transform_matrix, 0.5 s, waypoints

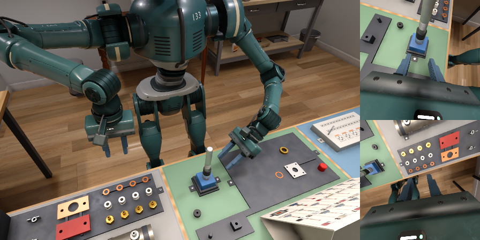R 403 -287 1066, -1 -5 -100, -7 -100 5, 36. L 429 65 891, 5 -71 -71, -100 -6 -1, 45. Base. Camera 829 -256 1539, -69 25 -68, 34 94 0
right matrix: 0.997 -0.072 -0.007 0.403 -0.072 -0.996 -0.050 -0.287 -0.003 0.050 -0.999 1.066; gripper: 0.036
left matrix: 0.036 -0.998 0.052 0.429 -0.705 -0.063 -0.706 0.065 0.708 -0.011 -0.706 0.891; gripper: 0.045
base: 0.000 0.000 0.000

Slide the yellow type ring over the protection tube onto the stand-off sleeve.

right matrix: 0.997 -0.072 -0.007 0.403 -0.072 -0.996 -0.050 -0.287 -0.003 0.051 -0.999 1.066
left matrix: 0.180 -0.965 0.191 0.379 -0.683 -0.263 -0.681 0.215 0.707 -0.007 -0.707 0.851
